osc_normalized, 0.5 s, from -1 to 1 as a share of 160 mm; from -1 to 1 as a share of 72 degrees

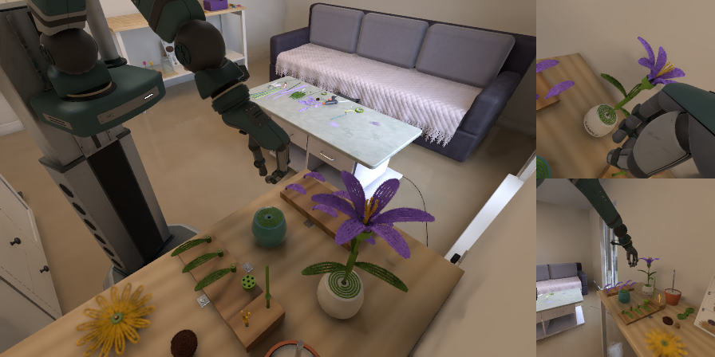R 637 -55 1109, 1 0 -100, 99 -12 1, 6, tips 15 36 124, 21 58 125, 4 56 124. Base. Camera 823 -403 1443, -35 66 -66, 88 47 -1

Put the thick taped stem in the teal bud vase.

[0.225, -0.564, -0.154, 0.000, 0.006, -0.108, 0.37, 0.000, -0.013, 0.000, 0.000, 0.009, 0.000, 0.000, 0.023, 0.003, 0.000, 0.000, 0.000]
